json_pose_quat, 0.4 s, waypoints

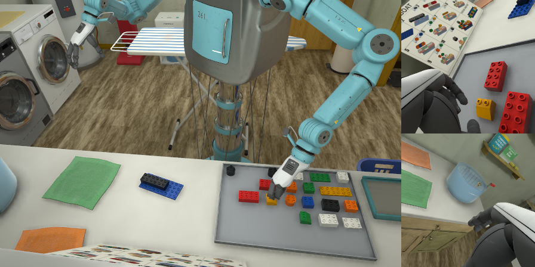R 476 -308 282, 0 0 -100, 100 0 0, 96, tips 15 -12 123, 21 106 124, 4 106 125. L 313 496 50, 1 0 -100, -100 -3 -1, 18, tips 17 -24 106, 17 -70 108, 6 -44 74. Base. Camera 823 729 794, -48 -56 -68, -73 68 -5
{"right": {"position": [0.476, -0.308, 0.282], "rotation": [0.000, -0.707, -0.707, 0.000], "gripper": 0.096, "thumb": [0.015, -0.012, 0.123], "index": [0.021, 0.106, 0.124], "middle": [0.004, 0.106, 0.125]}, "left": {"position": [0.313, 0.496, 0.050], "rotation": [0.002, -0.717, 0.697, -0.002], "gripper": 0.018, "thumb": [0.017, -0.024, 0.106], "index": [0.017, -0.070, 0.108], "middle": [0.006, -0.044, 0.074]}, "base": [0.000, 0.000, 0.000]}

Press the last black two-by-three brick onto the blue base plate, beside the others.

{"left": {"position": [0.216, 0.629, 0.055], "rotation": [0.001, -0.748, 0.664, 0.003]}}
